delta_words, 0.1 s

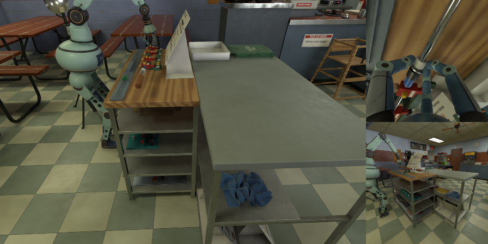R -239 417 1727, 17 98 7, 99 -17 2, 15, tips 0 -35 146, 6 1 146, -5 2 146. Base. Camera 1332, 0 56 83, 100 0 0

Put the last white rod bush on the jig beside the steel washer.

R down 1 near 4 tipaway 0 close 1t500510498i485493491m513494492
